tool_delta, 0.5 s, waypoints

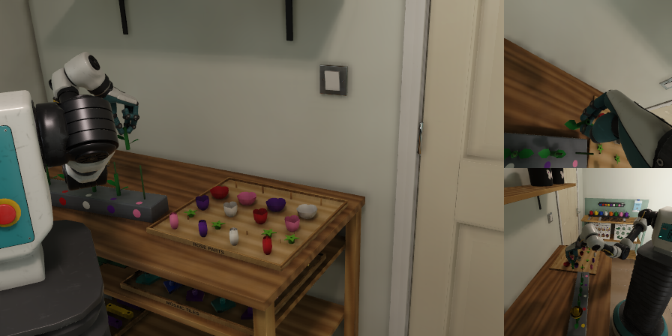R -394 454 1508, 0 100 0, 70 0 72, 4, tips 15 38 125, 24 56 126, 7 57 125, -10 41 61, -22 40 55. Base. Camera 693, -2 37 93, 100 5 0

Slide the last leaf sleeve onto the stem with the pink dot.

R500500500500500500496t500505499i499497499m499498500r500500500l500500500
